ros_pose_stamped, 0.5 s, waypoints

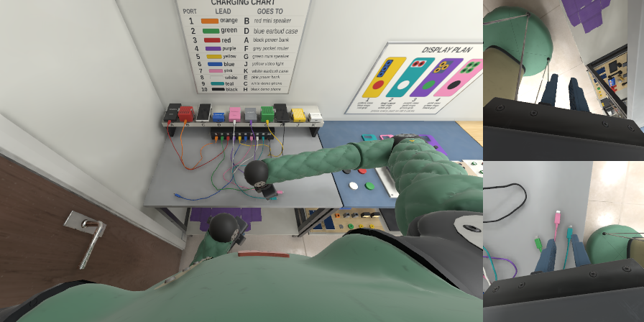R 424 -196 874, 6 -40 -91, -99 -15 0, 29. L 277 -31 812, 4 -23 -97, 63 -75 20, 21. Base. Head -9 54. Camera 128 -15 1550, 57 -9 -81, -16 -99 0
right_pose: {position: {x: 0.4245, y: -0.1965, z: 0.8740}, orientation: {x: 0.741, y: -0.639, z: 0.158, w: 0.134}}
right_gripper: {position: 0.0285}
left_pose: {position: {x: 0.2770, y: -0.0305, z: 0.8117}, orientation: {x: 0.935, y: 0.335, z: -0.018, w: 0.116}}
left_gripper: {position: 0.0210}
base: {forward: 0.0000, left: 0.0000, turn_left: 0.000}
head: {pan: -0.164, tilt: 0.948}

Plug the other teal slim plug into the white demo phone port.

right_pose: {position: {x: 0.4130, y: -0.1946, z: 0.8585}, orientation: {x: 0.726, y: -0.656, z: 0.153, w: 0.138}}
left_pose: {position: {x: 0.2771, y: -0.0306, z: 0.8116}, orientation: {x: 0.935, y: 0.335, z: -0.019, w: 0.116}}
